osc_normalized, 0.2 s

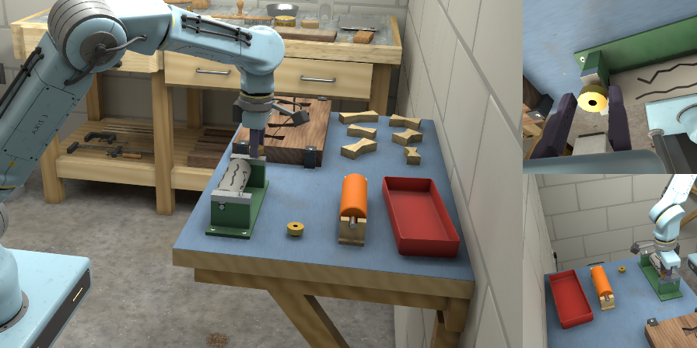R 513 274 93, -1 1 -100, -8 -100 0, 38. Camera 683 -867 571, -12 90 -42, 99 15 3

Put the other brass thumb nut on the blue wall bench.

[-0.039, 0.003, -0.001, 0.000, -0.001, -0.570, -0.06]
